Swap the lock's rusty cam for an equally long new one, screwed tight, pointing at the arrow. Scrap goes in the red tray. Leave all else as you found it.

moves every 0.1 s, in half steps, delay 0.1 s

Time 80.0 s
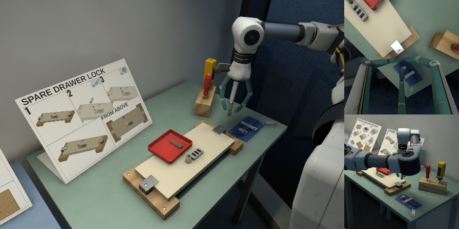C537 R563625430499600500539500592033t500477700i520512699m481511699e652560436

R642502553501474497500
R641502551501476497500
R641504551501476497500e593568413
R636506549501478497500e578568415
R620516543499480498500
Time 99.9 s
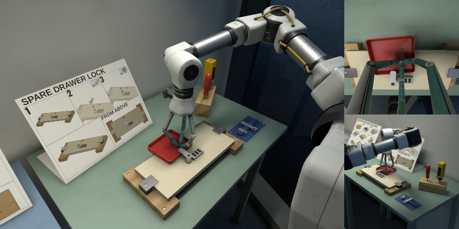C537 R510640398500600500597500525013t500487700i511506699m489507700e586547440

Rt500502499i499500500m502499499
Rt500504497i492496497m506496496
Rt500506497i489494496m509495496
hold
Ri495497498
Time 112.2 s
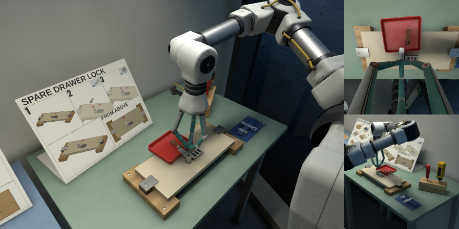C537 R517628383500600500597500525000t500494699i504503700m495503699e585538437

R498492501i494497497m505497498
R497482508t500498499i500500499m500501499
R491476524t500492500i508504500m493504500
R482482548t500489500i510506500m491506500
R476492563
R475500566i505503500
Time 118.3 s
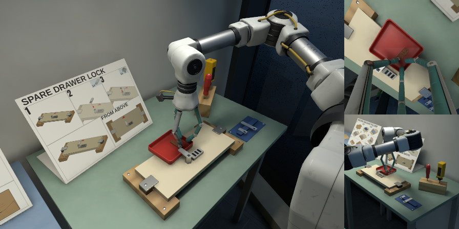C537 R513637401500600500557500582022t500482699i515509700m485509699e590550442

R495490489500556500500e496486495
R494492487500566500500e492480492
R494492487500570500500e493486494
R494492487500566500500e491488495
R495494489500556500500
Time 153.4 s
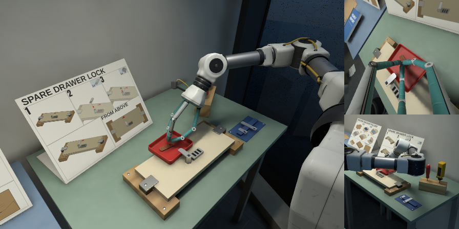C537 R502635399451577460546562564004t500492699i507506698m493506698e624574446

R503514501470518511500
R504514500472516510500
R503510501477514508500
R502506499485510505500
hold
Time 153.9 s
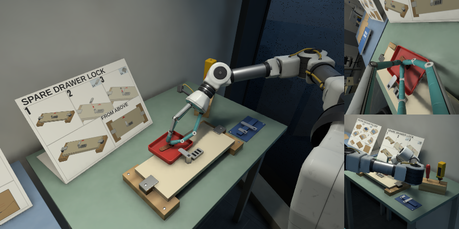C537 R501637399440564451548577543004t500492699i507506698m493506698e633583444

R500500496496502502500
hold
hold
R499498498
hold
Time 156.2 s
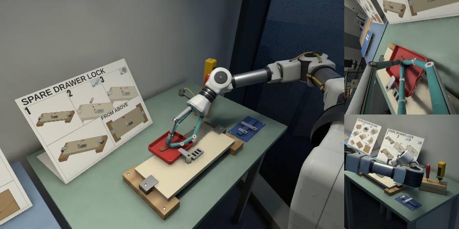C537 R501640399438561450548579538007t500491699i508506698m492506698e634585443

Rt500494500i505502500m495502500
Rt500494500i505502501m495502501
Ri505502501m495503501
Rt500498500i504503501m497501501
Ri501501500m499500500
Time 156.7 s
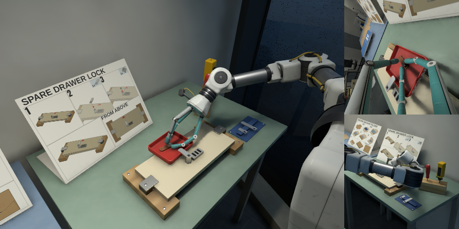C537 R501640399438561450548579538020t500484699i514508699m486509699e634585443

hold
Ri499499500
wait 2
R502496499
R505492502
R508490503e510490498
R508490503e510490498
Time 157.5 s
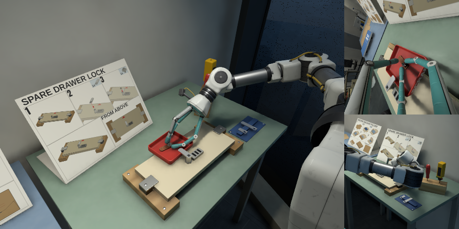C537 R502639399438561450548579538021t500483699i514508699m485509699e634585443

R508488503501500497500e508492499
R508488503500502496500t500498500i502501500m499500500e505496498
R503484501499506487500e495484502
R498482496499512478500
R491476491499522463500
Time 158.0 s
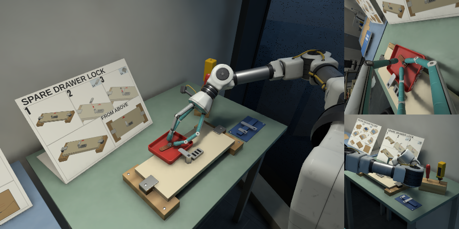C537 R503637400440563451551578538023t500482699i516509699m485509699e635582443

R487472486499532452500
R484470483500540445500
R484474483499546444500
R485478485498550446500
R485484487497556449500
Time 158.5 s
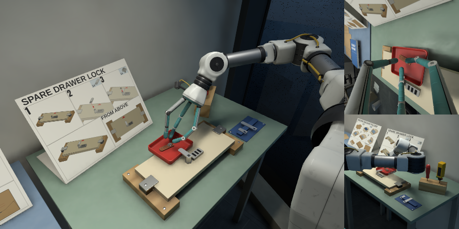C537 R502633399454581463581555520024t500481699i516509699m484509699e621568446

R485490487499558452500e420426492
R487494486499560454500e417430486
R486496484501562458500e419432481
R487498486503564462500
R486498484504566465500
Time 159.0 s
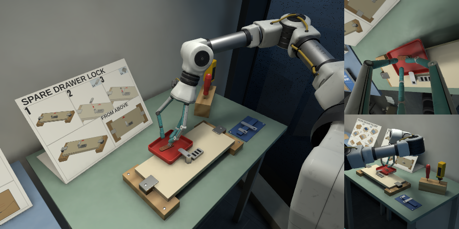C537 R500633397473594478595523479024t500481699i516509699m484509699e602551444

R487500486507566466500
R487500486510566467500
R487500486511564471500e421452461
R487498486511558475500e430458461
R491500489511550480500
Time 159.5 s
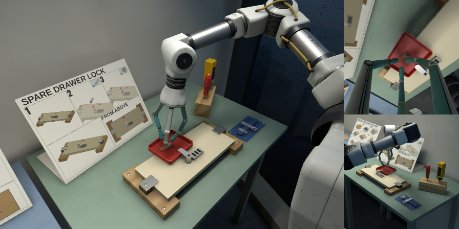C537 R498633396490599492576502435024t500481699i516509699m484509699e584539437

R492498492510538487500
R495498494507526490500
hold
hold
hold
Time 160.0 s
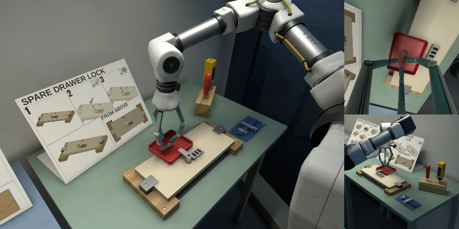C537 R497633395500600500556500417024t500481699i516509699m484509699e574534431

hold
R501510497
R500522496
R502528495
R500524496
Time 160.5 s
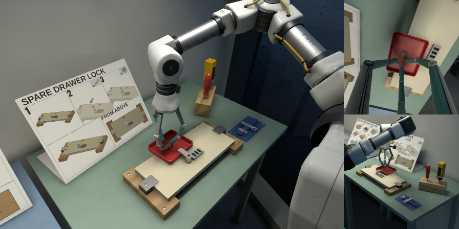C537 R497636395500600500556500417024t500481699i516509699m484509699e574535431

R500516496
R501512497
R501512497
R501512497
hold
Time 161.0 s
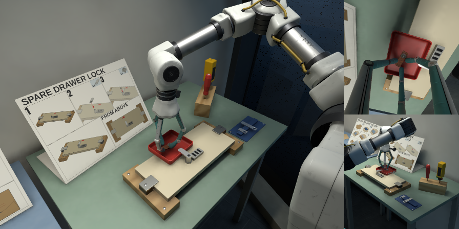C537 R498640395500600500556500417024t500481699i516509699m484509699e573537432

hold
hold
Rt500505500i496498500m504498500
hold
hold
Rt500501500i499499500m501499500
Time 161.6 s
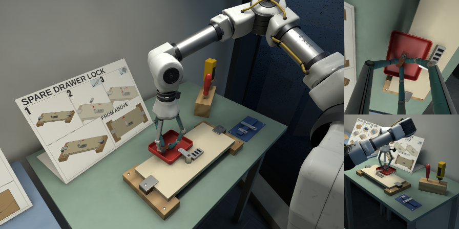C537 R498641395500600500556500417019t500485699i514508699m486508699e572537432

Rt500504499i495496498m506496498
Rt500506498i492495497m509495497
hold
hold
R499498498
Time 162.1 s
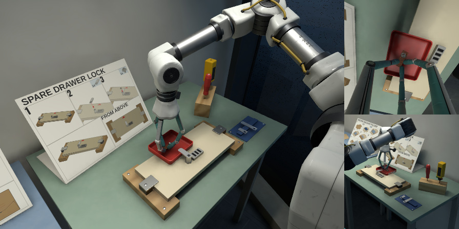C537 R498641395500600500556500417012t500487699i508507698m488508699e572537432

R499496498
hold
R501494497
R501494497
R500492496
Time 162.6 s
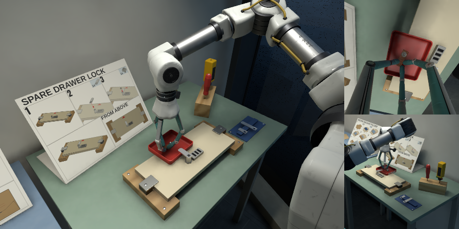C537 R497641395500600500556500417011t500486699i507507698m491507699e573537432

hold
R498494496t500504499i497498500m504497499
R499494498t500497502i505503503m495503502
R499494498t500496502
Rm495503502
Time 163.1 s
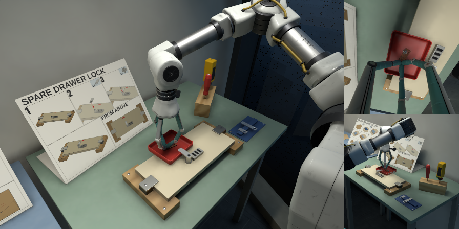C537 R497640395500600500556500417002t500492698i506503698m494503697e573537432

hold
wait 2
R501494497t500499500i501501500m499500500
R501490497t500493500i506503500m494503500
R501486497t500492500i507504500m493504500
R498486496
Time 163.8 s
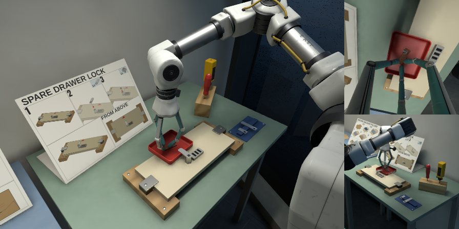C537 R497639395500600500556500417015t500486699i512507700m488507699e573536431

R498488496
R501494497
R509498500
R517500503
R521500504500502500500
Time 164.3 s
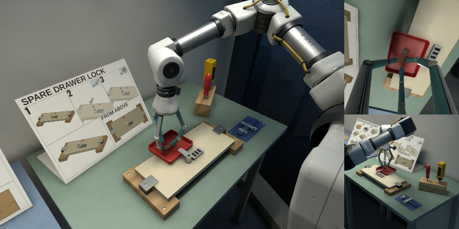C537 R498637395500600500556500417028t500480699i518510700m482510699e574536431

R521502504
R514506502
R507508501
R502510499
R501510497
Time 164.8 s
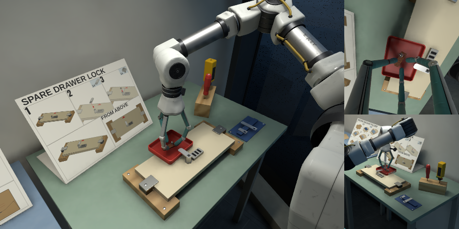C537 R502638396500600500555500416028t500480699i518510700m482510699e577536433

R500512496
R501510497
R501506497
R501502497
hold
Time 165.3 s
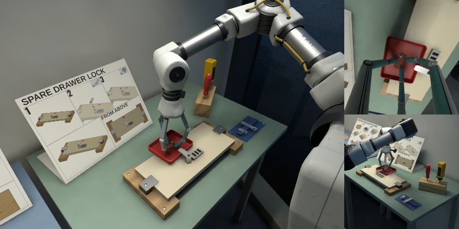C537 R502641396500600500555500416028t500480699i518510700m482510699e576537433

Ri495497500m504498500
hold
Rm504498500
Ri495497500m504497500
Ri495497500m504497500
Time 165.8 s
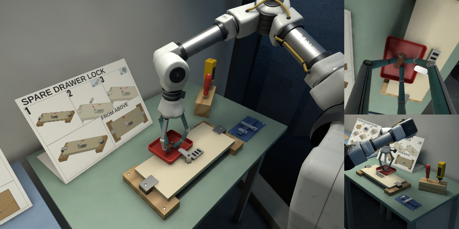C537 R502641396500600500555500416022t500480699i513508700m486508699e576537433

Rm504497500
Ri495497500m504498500
Ri495497500m504498500
Ri495497500m504498500
Ri496497500m504498500
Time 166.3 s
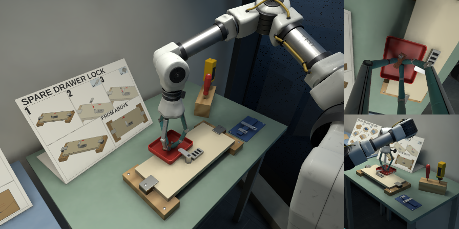C537 R502641396500600500555500416012t500480699i507504700m492504699e576537433

Rm504498500
Rt500503499i495497497m504498498
Rt500508498i490494495m509495496
Ri489494495
hold
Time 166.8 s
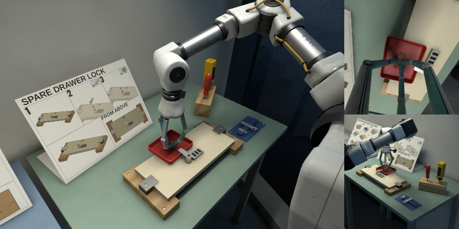C537 R502641396500600500555500416006t500482699i504502699m495502699e576537433

hold
R499496498
hold
R498494496503500501500
R500492496505500502500
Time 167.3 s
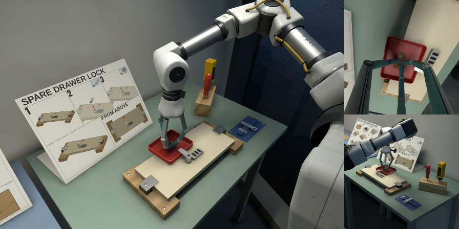C537 R502641396500600500555500416006t500482699i504502699m495502699e576537433

R503492492510500507500
R505494491516500511500
R505494491522500514500
R504494489524500515500
R505494487527500516500
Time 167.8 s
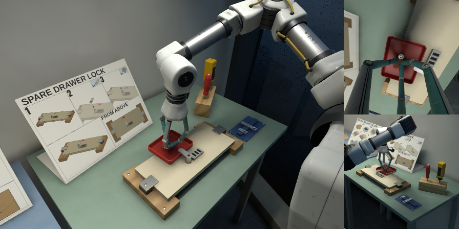C537 R502640396493599510554512417006t500482699i504502699m495502699e577533431

R505496487527500516500e483456466
R506496489527500516500e478456461
R506498489527500516500e475456459
R506500489527500516500
R504500489524500515500
